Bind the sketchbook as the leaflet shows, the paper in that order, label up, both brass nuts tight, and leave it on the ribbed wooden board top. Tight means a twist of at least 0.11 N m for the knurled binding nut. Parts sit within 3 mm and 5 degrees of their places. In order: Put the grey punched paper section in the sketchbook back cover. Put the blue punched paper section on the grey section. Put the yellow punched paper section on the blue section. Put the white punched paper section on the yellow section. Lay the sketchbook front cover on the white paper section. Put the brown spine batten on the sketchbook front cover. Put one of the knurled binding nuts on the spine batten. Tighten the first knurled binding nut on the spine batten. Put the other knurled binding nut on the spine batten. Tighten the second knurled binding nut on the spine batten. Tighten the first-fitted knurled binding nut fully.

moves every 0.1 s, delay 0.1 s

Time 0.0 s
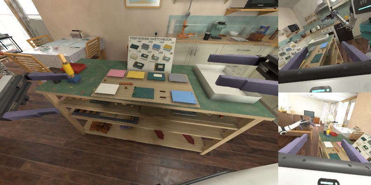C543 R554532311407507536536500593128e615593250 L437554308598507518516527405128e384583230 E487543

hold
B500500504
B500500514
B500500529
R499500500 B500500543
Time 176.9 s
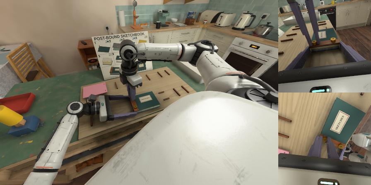C546 R491602336500600500556500417017e566542344 L493607328589531533535500406110e433590231 E455546

hold
hold
R500500500
R500500500500500500512 L500500501499500500518
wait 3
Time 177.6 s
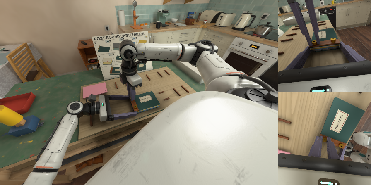C546 R491602336500600500554500416017e566542344 L493607328589531533534500406110e433590231 E455546

hold
hold
R500498500 L498499499
R502490500 L490496496
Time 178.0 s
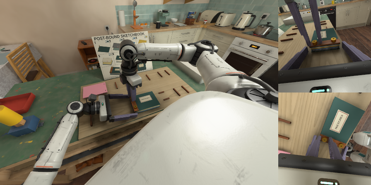C546 R491602336500600500554500416029e566542344 L493607328589531533535500406128e433590231 E455546

R504482499502500501514 L480491493
R511475498505500504500 L472480490
R520470497508501506530 L469471488
R526467496509501508500 L469465488
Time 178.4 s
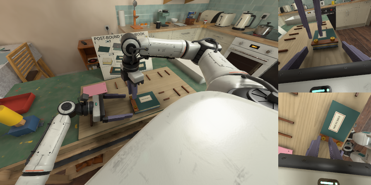C546 R494595336497600504554505416039e569539343 L485603325589531533535500406128e428589228 E455546

R528468495510500509512 L471465489
R527470496510500508500 L477472492
R524473496509500507506 L485481494
R518479497507499505500 L492490497
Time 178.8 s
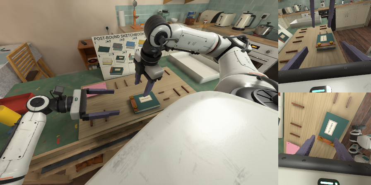C546 R505581334484597519551525418071e587535335 L473589321589531533535500406128e420585226 E455546

R512486498504500503500
R506493499501500501500 L500500501
R502498500
R500500500500500500500
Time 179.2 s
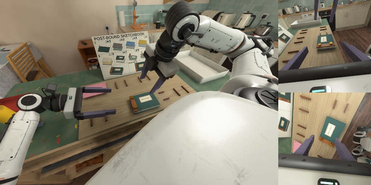C546 R511574333478594526550534420077e596534330 L471586320589531533535500406128e418584226 E455546

hold
hold
hold
hold
